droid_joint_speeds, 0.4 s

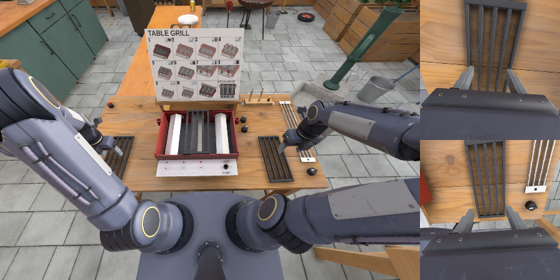R joints 32 2 15 121 -24 54 -5, 323 -334 964, 0 0 -100, 3 -100 0, 68. L joints 5 28 -42 104 5 41 -44, 366 460 871, 0 0 -100, 0 -100 0, 68. Torso joints 504. Base. Camera 41 -1 1504, 53 -1 -85, -2 -100 0

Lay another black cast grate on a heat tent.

[0.00, 0.00, 0.00, 0.00, 0.00, 0.00, 0.00, 0.38, 0.18, 0.19, 0.13, 0.00, 0.12, -0.20, -0.09, 0.38, 0.000, 0.000, 0.000, 0.000]
